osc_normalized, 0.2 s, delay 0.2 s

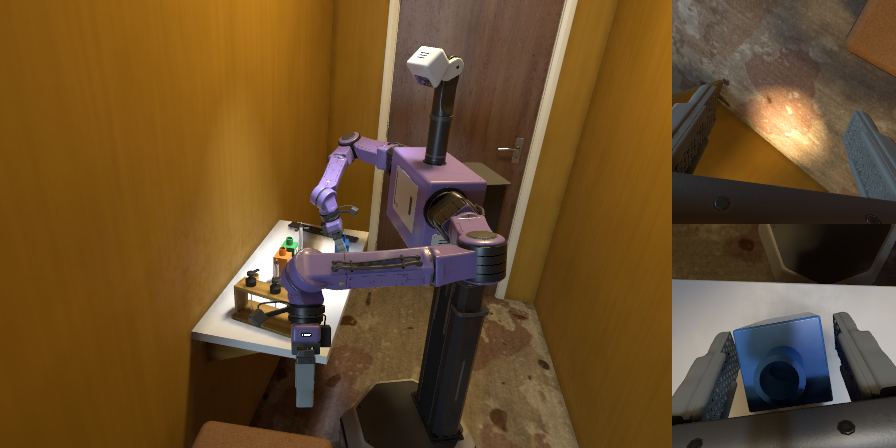R 260 -217 92, -37 7 -92, 17 99 0, 70. L 501 610 256, 6 46 -89, -7 -88 -46, 94. Base. Camera 581 1222 879, -18 -89 -43, -98 17 5

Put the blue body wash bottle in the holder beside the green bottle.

[-0.001, 0.002, -0.002, 0.000, 0.000, 0.000, -0.49, 0.000, 0.000, 0.000, 0.000, 0.000, 0.000, -1.00, 0.000, 0.000, 0.000]
